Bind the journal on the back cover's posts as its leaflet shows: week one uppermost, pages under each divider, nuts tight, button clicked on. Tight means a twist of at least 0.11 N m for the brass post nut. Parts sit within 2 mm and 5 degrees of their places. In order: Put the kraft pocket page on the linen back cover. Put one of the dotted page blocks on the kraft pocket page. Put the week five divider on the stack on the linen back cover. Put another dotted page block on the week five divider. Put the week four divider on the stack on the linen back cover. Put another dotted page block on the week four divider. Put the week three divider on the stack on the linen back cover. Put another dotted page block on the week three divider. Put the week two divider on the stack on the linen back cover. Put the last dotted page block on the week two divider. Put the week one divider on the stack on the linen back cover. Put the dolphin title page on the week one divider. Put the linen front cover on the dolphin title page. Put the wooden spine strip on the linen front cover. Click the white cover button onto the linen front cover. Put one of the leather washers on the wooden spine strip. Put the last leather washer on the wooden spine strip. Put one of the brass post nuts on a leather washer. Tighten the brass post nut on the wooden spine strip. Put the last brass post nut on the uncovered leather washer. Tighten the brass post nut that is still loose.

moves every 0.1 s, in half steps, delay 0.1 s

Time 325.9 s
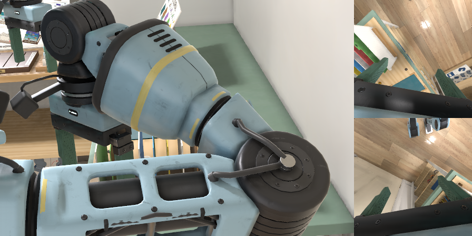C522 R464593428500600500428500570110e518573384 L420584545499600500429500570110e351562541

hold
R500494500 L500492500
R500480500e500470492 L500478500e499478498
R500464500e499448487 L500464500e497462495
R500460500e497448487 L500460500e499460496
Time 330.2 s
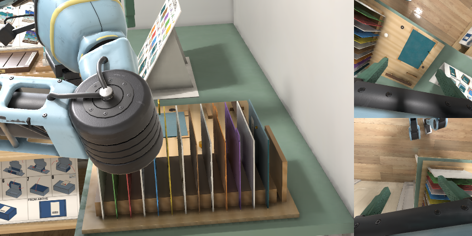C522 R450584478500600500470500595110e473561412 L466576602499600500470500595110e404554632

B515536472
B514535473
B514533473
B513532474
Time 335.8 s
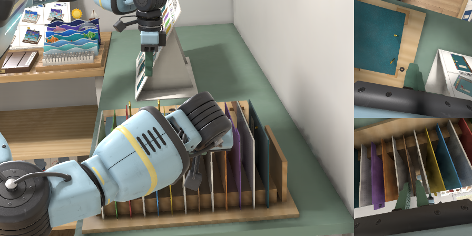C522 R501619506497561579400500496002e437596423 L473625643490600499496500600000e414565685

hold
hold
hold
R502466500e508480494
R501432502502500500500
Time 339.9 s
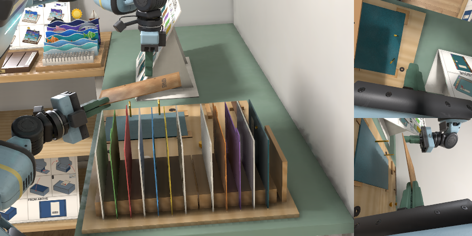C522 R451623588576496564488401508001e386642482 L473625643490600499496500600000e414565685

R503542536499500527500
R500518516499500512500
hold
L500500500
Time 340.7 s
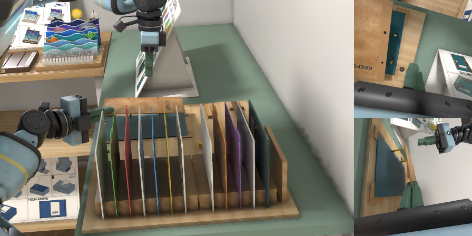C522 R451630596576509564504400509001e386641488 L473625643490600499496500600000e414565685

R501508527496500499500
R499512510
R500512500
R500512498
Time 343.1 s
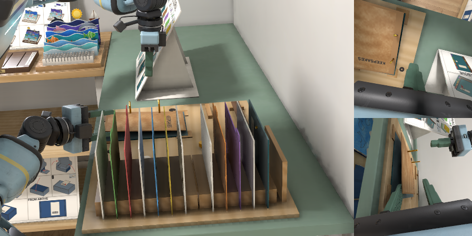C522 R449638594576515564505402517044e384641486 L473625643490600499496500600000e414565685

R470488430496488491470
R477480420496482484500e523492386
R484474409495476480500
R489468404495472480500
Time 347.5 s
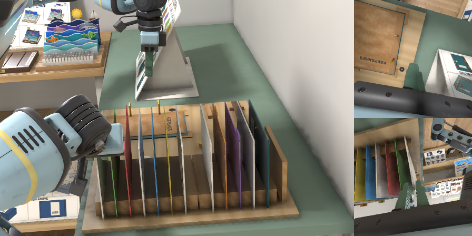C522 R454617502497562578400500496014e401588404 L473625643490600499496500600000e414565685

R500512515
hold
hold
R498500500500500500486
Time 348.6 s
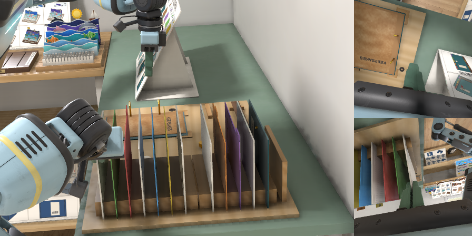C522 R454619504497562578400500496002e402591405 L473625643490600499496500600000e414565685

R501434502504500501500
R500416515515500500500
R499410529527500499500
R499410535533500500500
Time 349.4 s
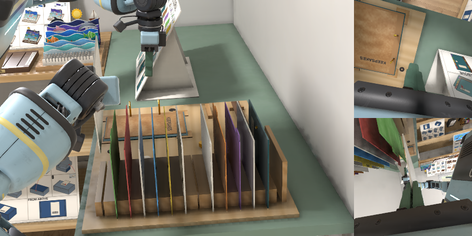C522 R454585513496532595400500496002e408596409 L473625643490600499496500600000e414565685

R505438522533500515500
R506452516530500520500
R507464514527498523500
R509474515527498525500
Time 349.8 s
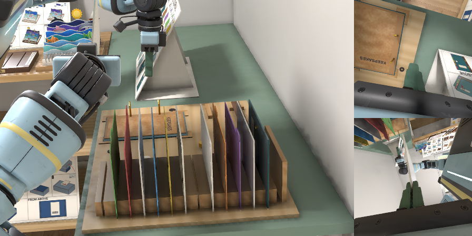C522 R455572518493509599401489495002e411603414 L473625643490600499496500600000e414565685

R508482517527500525500
R508490518527502525500
R509494523526504527500
R510498527526504527500
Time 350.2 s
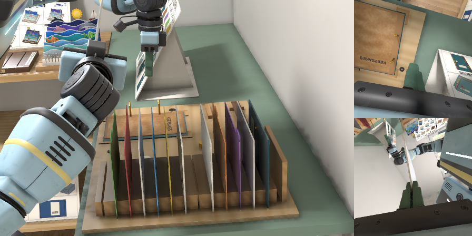C522 R457569522494488599405470491002e410612420 L473625643490600499496500600000e414565685

R508502533524504527500
R507508539522504528500
R504510542522506528500
R504514549521508530500
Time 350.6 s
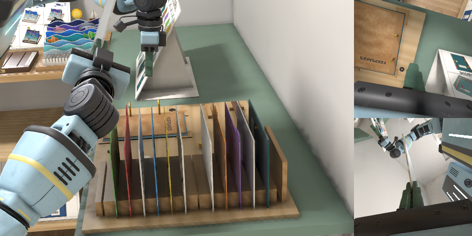C522 R458570530502470595413452487002e408621429 L473625643490600499496500600000e414565685

R503516554519508530500e494526533
R503522561515510531500e500520531
R502526565513512530500e505520530
R498526564511512530500
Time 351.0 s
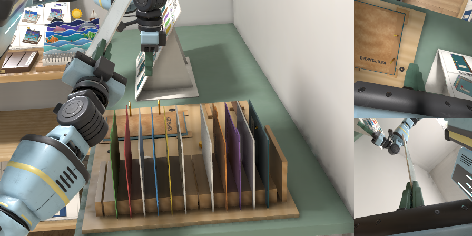C522 R459574543517460590425435485002e407627437 L473625643490600499496500600000e414565685

R494526563508510527500
R493528560504512524500
R493534560502514525500e574480511
R492542562499514527500e553500536
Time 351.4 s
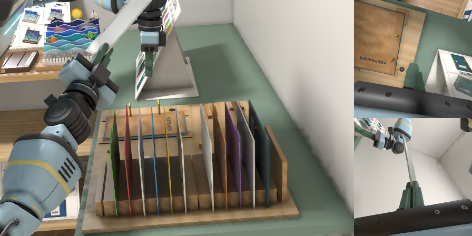C522 R457580556534460585438422488002e419625439 L473625643490600499496500600000e414565685

R491556566497516528500e522524561
R491568566496518530500e491540574
R496580565496518530500e468548578
R499586562496518530500e455546577
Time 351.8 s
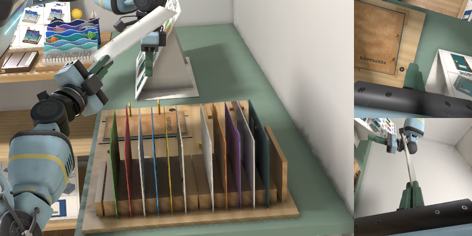C522 R455593571552471581456410496002e418632455 L473625643490600499496500600000e414565685

R497590559496518530500e448540575
R494590556496516532500e444532574
R492588556496516532500e444526574
R490588555496516532500
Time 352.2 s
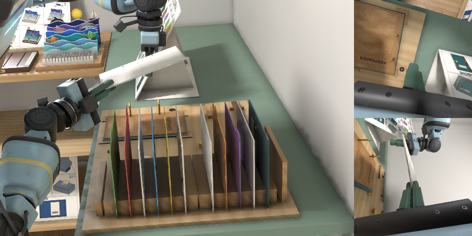C522 R454612584567488573479402503002e406640471 L473625643490600499496500600000e414565685

R489584553496516532500
R490572547495516530500
R493542529497510520500
R498514510
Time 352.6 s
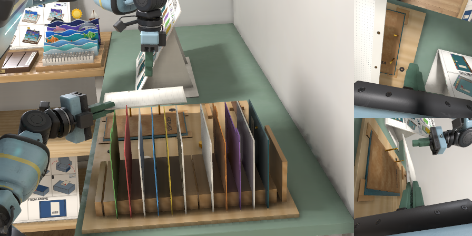C522 R452629595576507565501400509002e396642485 L473625643490600499496500600000e414565685

hold
hold
R498504514496498499500
R495510528494496499500
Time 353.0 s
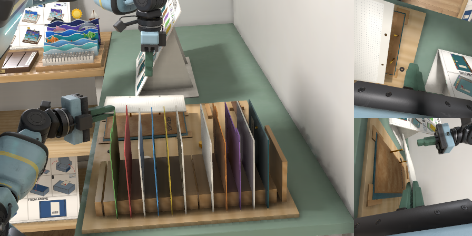C522 R452629595576508564503400509002e397642486 L473625643490600499496500600000e414565685

R497512522
R499512506
R500512498
R500512498
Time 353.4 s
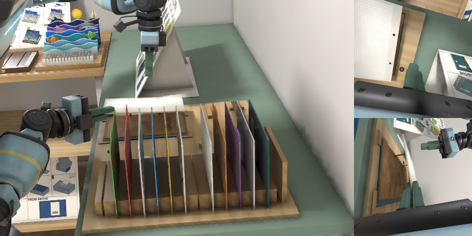C522 R451632599575509566502401511002e396641488 L473625643490600499496500600000e414565685

R500514500496500501500
R500514502495500503500
R500516502495500503500
R500516500496500501500
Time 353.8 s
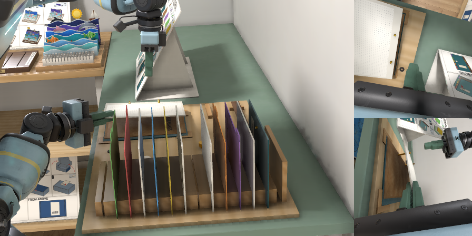C522 R451635599575512565504401513002e396641488 L473625643490600499496500600000e414565685

R500514500496500501500
R502514500496500501500
R500510500496500501500
hold
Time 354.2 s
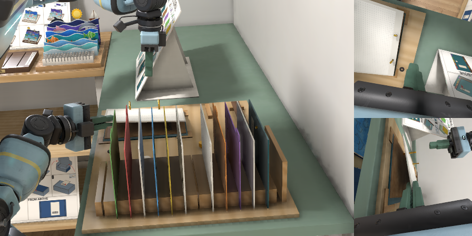C522 R451638599575514565504402517002e396641488 L473625643490600499496500600000e414565685

R500500500
hold
R500498500500500500539
hold
hold
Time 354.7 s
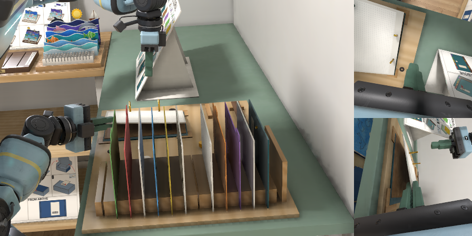C522 R451638599575515565505402518012e397641488 L473625643490600499496500600000e414565685

hold
hold
hold
R497500497
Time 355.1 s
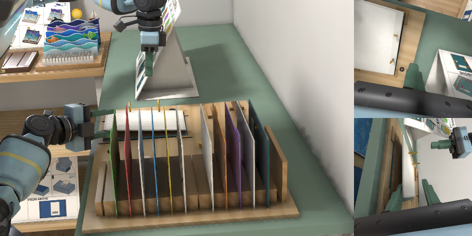C522 R451638599575515565504402518041e396641488 L473625643490600499496500600000e414565685

R486500476
R473498454
R471486445500496492500
R476468447500492484500e505496433
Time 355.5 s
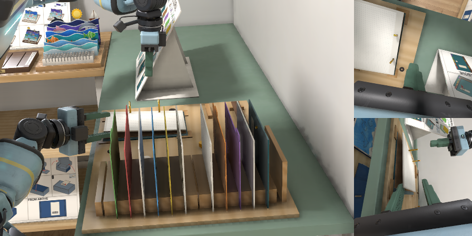C522 R447637591574513565502402518041e394642479 L473625643490600499496500600000e414565685

R485446453500488475500e523492434
R498428458498484468473
R507416463498482467500
R513408466498482467500
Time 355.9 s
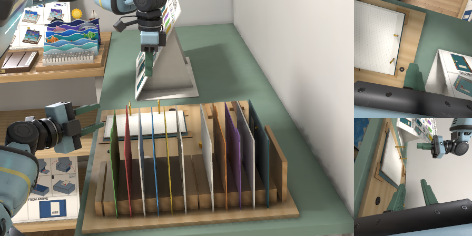C522 R445623581568498573479404517021e402639465 L473625643490600499496500600000e414565685

R519404466498484467500
R525400465498482467500
R532402465498482468500
R537406462496482468500
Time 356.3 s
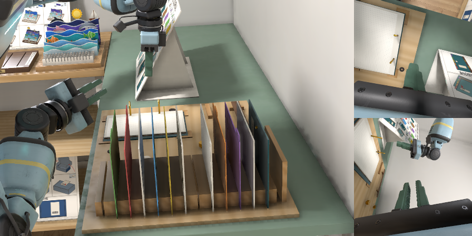C522 R451601573555484582454412514014e420631454 L473625643490600499496500600000e414565685

R544412456493482469500
R550422449493480471500
R553438437490480473500
R554452427486482474500
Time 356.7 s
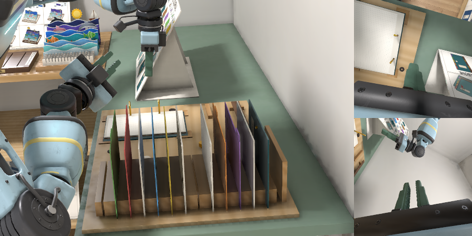C522 R462585562539479590434426511014e436611436 L473625643490600499496500600000e414565685

R555468421484482475500
R558482418483482477500
R561494416479484478500
R560504418476484480500
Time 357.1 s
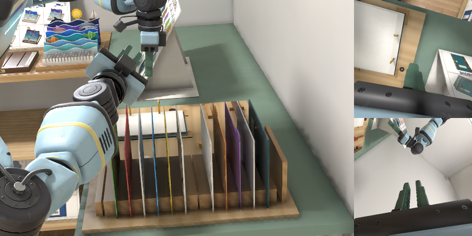C522 R475580544523486596420440511014e432596420 L473625643490600499496500600000e414565685

R561510421474484479500
R563518421474484481500
R563524423472484480500
R562530427472484480500
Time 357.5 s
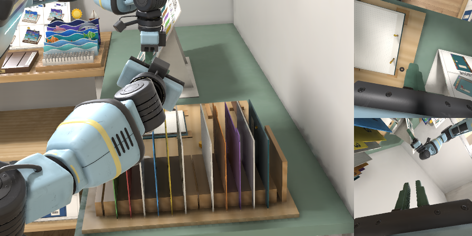C522 R489584527511503599411456511014e430591416 L473625643490600499496500600000e414565685

R560536433472486480500
R559540439470486480500
R558542443470486482500
R556544444470488482500e535480515
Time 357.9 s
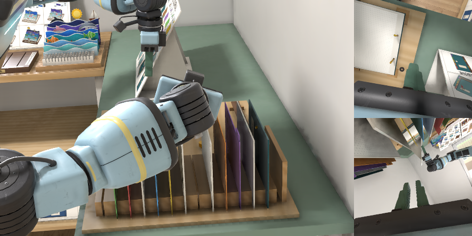C522 R503593513502524597404472509014e436588418 L473625643490600499496500600000e414565685

R555548448470488482500e537480518
R554548452470488482500e539484524
R552548458470486482500e540486529
R549548463470486482500
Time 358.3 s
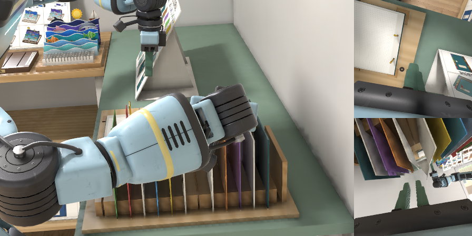C522 R515603502497545589401487503014e444584423 L473625643490600499496500600000e414565685

R543548470470488482500
R537544476471488482500
R522526487480492489500
R507508498
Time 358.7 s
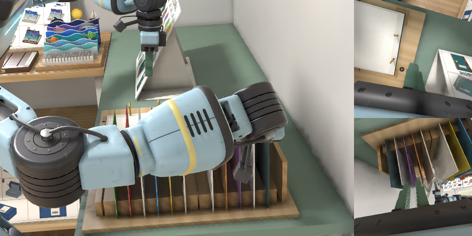C522 R522611497496561579400499495014e451582429 L473625643490600499496500600000e414565685

hold
hold
R499510512
R498518524
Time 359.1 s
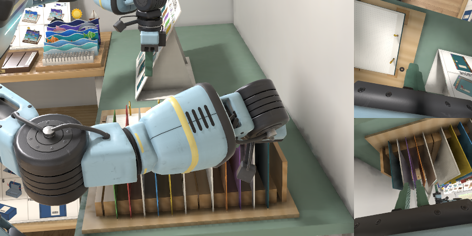C522 R522612498496562578400499496014e451582429 L473625643490600499496500600000e414565685

R496522530
R499522529
R499524529
R499522527
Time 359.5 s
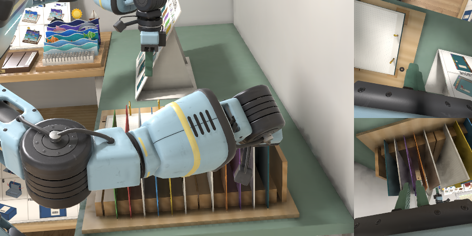C522 R522617504496562578400499496014e452585432 L473625643490600499496500600000e414565685

R499514518
hold
hold
R500500498500500498486
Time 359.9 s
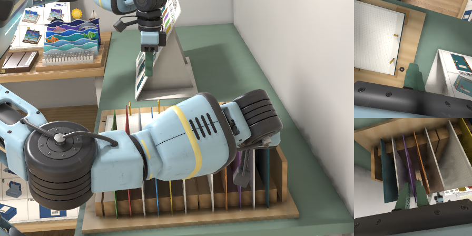C522 R521619507496562578400499496014e452586433 L473625643490600499496500600000e414565685

hold
R500500500500500500500
hold
hold
hold
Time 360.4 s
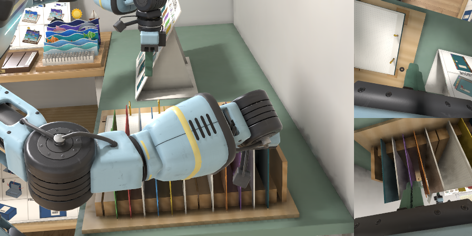C522 R521619507496562579400500495001e452586433 L473625643490600499496500600000e414565685

R502466500e503480495
R501434504502500499500e504470491
R500414515515500500500e503478495
R499410527527500501500e502492499
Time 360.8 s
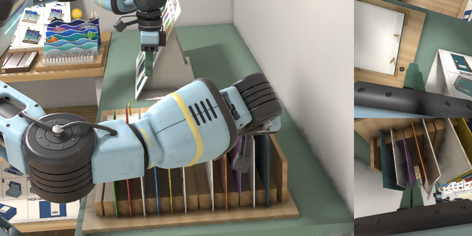C522 R521607508496558581400499495001e453582432 L473625643490600499496500600000e414565685

R500408533533500500500
R499412535535500499500
R499412535537500499500
R497414534537502501500
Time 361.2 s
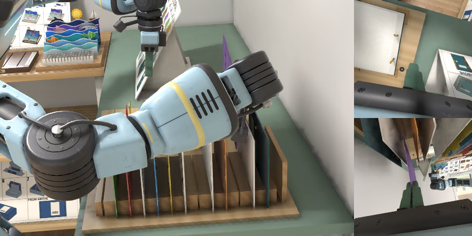C522 R521588516496536593400500496001e454583433 L473625643490600499496500600000e414565685

R484426537535504507500e494514500
R469442540532508512500
R453460540528512520500
R438476542525514523500
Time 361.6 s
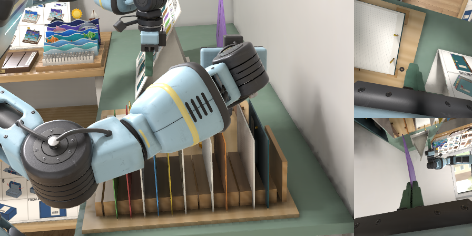C522 R515575524500512599400491501001e450588431 L473625643490600499496500600000e414565685

R427486543525514523500
R420494546526514521500e452532471
R418502547526514521500e453528474
R418508547525514523500
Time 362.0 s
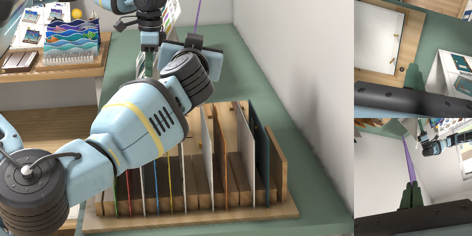C522 R498573534511495599404473509001e440594424 L473625643490600499496500600000e414565685

R418512547525514525500
R417514549523514522500
R419516552523514522500
R422520554523514524500
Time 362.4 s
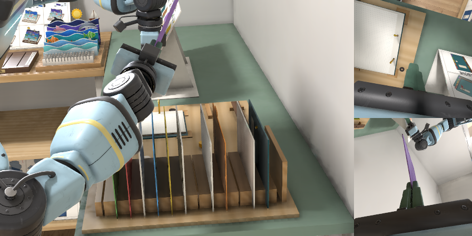C522 R479576544524481595412454513001e433601423 L473625643490600499496500600000e414565685

R427524558523514524500e498540531
R433528561523516524500e497562553
R438532567520516526500e494576573
R443536568518514527500e486584587
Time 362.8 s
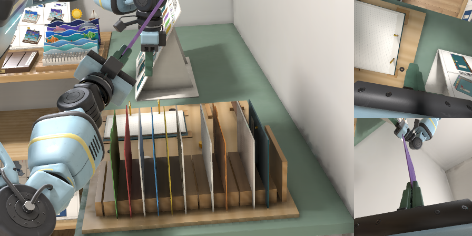C522 R464582558540472587424436514001e432613434 L473625643490600499496500600000e414565685

R452540566515514529500e472584592
R461546564513514530500e459578595
R473554559511512532500e447568588
R480566555508512533500e437558579
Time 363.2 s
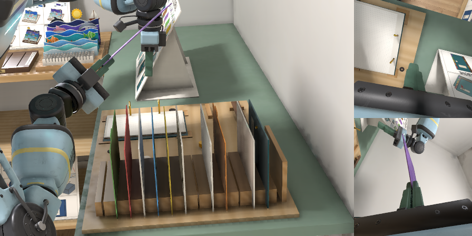C522 R455592572555474580443419513001e423630454 L473625643490600499496500600000e414565685

R487574550508512533500e433546570
R492576548508512533500
R493578546506510533500
R495578544506510534500
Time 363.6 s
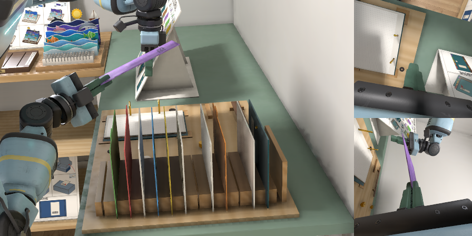C522 R452608582566486573466407513001e408639468 L473625643490600499496500600000e414565685

R495578542506510534500
R495576542506510534500
R497572543506510534500
R498564541506510533500
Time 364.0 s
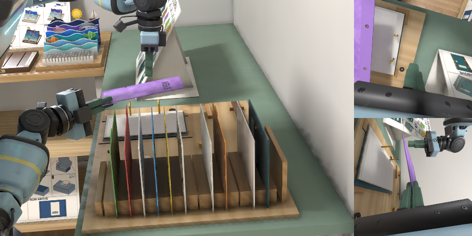C522 R451625592574502568493401510001e398641480 L473625643490600499496500600000e414565685

R497538526503506519500
R498512508
hold
hold
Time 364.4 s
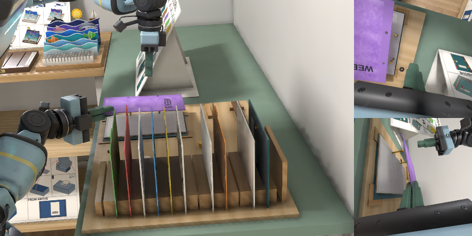C522 R451630595575507566502400509001e395642484 L473625643490600499496500600000e414565685

R500504516498502501500
R499510529
R498512522
R500514506
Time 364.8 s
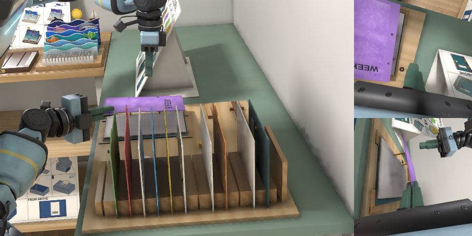C522 R451631599576509565503401510001e394641489 L473625643490600499496500600000e414565685

R500512500500502500500
R500512500
R500512500498500500500
R500514500496500501500
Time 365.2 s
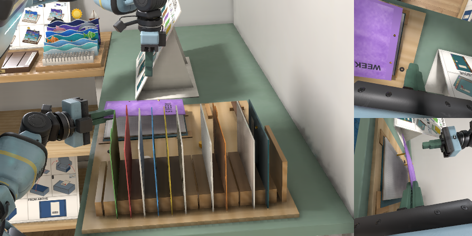C522 R451634599576509564503401511001e394641489 L473625643490600499496500600000e414565685

R500516500496500501500
R500516500493500502500
R500514500493500502500
R500514502496500501500
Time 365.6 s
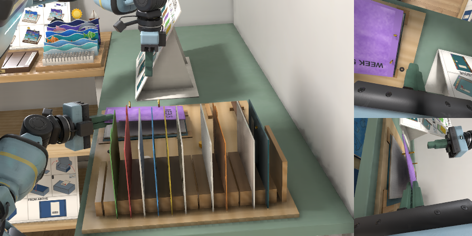C522 R451637599576513564504401515001e394641489 L473625643490600499496500600000e414565685

hold
R500502500
hold
hold
R500500500500500500535
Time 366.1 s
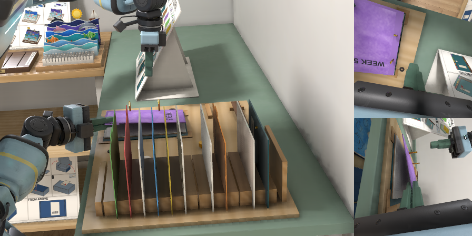C522 R451639600576513564504401516001e394641489 L473625643490600499496500600000e414565685

hold
hold
hold
hold
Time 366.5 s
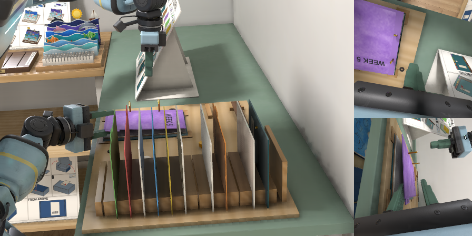C522 R451639600576513564504401516036e394641489 L473625643490600499496500600000e414565685

hold
R493500488
R476500463
R468492446499498496500
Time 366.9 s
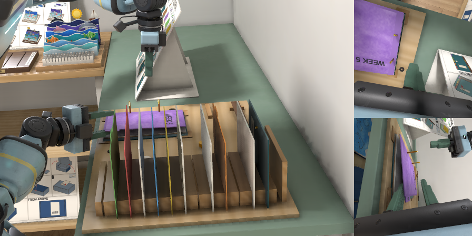C522 R449639596576514564504401516036e392642485 L473625643490600499496500600000e414565685

R469480443501492488500e497500429
R474466448503486482500e513496423
R483452454503482474500
R490440458502478469478
